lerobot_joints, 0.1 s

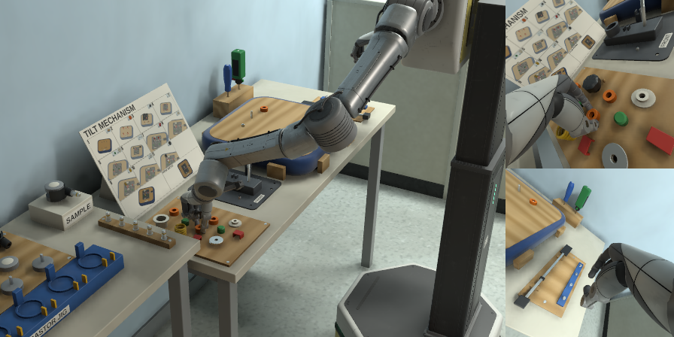R joints -20 59 -12 130 24 -56 41, 424 -431 171, 0 0 -100, 100 1 0, 7, tips 17 34 123, 18 68 124, 7 47 80, -11 43 71. L joints 6 62 -25 73 97 -38 -52, 500 598 18, 0 0 -100, -87 49 0, 10, tips 16 -32 134, 16 -70 135, 7 -47 77, -11 -44 68. Torso joints 869. Base. Camera -458 1999 1116, 43 -77 -48, -87 -49 0
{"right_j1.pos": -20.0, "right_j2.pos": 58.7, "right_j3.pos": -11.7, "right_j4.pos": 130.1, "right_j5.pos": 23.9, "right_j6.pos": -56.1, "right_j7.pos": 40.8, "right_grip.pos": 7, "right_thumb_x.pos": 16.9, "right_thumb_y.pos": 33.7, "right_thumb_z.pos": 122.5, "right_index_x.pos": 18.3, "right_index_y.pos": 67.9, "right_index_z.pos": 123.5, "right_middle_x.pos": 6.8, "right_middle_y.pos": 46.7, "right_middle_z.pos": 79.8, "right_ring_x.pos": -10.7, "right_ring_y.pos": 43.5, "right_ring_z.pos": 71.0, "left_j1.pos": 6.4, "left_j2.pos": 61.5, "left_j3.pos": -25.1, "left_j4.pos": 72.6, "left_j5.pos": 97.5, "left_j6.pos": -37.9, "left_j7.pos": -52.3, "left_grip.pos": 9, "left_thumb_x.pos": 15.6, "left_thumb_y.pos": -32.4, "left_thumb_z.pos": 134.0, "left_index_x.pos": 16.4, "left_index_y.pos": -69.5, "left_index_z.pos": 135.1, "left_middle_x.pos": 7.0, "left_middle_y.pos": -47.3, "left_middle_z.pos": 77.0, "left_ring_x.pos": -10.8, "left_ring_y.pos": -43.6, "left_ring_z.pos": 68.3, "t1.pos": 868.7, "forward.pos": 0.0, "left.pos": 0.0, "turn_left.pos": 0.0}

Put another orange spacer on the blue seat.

{"right_j1.pos": -20.0, "right_j2.pos": 58.7, "right_j3.pos": -11.7, "right_j4.pos": 130.1, "right_j5.pos": 23.8, "right_j6.pos": -56.1, "right_j7.pos": 40.8, "right_grip.pos": 7, "right_thumb_x.pos": 17.2, "right_thumb_y.pos": 34.0, "right_thumb_z.pos": 121.9, "right_index_x.pos": 18.0, "right_index_y.pos": 67.4, "right_index_z.pos": 123.6, "right_middle_x.pos": 6.9, "right_middle_y.pos": 46.9, "right_middle_z.pos": 79.1, "right_ring_x.pos": -11.4, "right_ring_y.pos": 43.5, "right_ring_z.pos": 71.1, "left_j1.pos": 6.0, "left_j2.pos": 62.4, "left_j3.pos": -25.0, "left_j4.pos": 74.0, "left_j5.pos": 97.2, "left_j6.pos": -37.8, "left_j7.pos": -51.1, "left_grip.pos": 0, "left_thumb_x.pos": 16.4, "left_thumb_y.pos": -45.6, "left_thumb_z.pos": 130.6, "left_index_x.pos": 18.3, "left_index_y.pos": -56.5, "left_index_z.pos": 131.0, "left_middle_x.pos": 7.0, "left_middle_y.pos": -47.3, "left_middle_z.pos": 74.0, "left_ring_x.pos": -10.8, "left_ring_y.pos": -43.6, "left_ring_z.pos": 65.3, "t1.pos": 868.8, "forward.pos": 0.0, "left.pos": -0.2, "turn_left.pos": 0.0}
